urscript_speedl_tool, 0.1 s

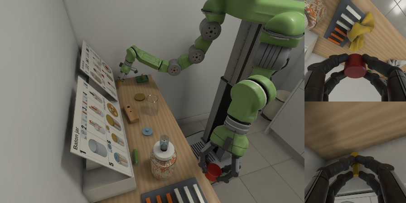R -256 691 1069, -47 88 4, -10 -1 -99, 0, tips 18 -6 146, 18 7 146, -18 13 147, -18 -11 147. L 179 478 229, -25 91 -33, 79 0 -61, 23, tips 19 19 146, 18 -20 146, -18 -21 146, -18 21 146. Base. Camera 796, -1 66 75, 100 1 0

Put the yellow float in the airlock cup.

speedl(in_tool([0.007, 0.136, -0.165, -0.19, 0.00, -0.35]), a=5) # right
rq_move(254) # right
set_thumb([0.000, 0.000, 0.000]) # right
set_index([0.000, 0.000, 0.000]) # right
set_middle([0.000, 0.000, 0.000]) # right
set_ring([0.000, 0.000, 0.000]) # right
speedl(in_tool([0.000, 0.000, 0.000, 0.00, 0.00, 0.00]), a=5) # left
rq_move(240) # left
set_thumb([0.000, 0.000, 0.000]) # left
set_index([0.000, 0.000, -0.010]) # left
set_middle([0.000, 0.000, 0.000]) # left
set_ring([0.000, 0.000, 0.000]) # left
set_base([0.000, 0.000, 0.00])
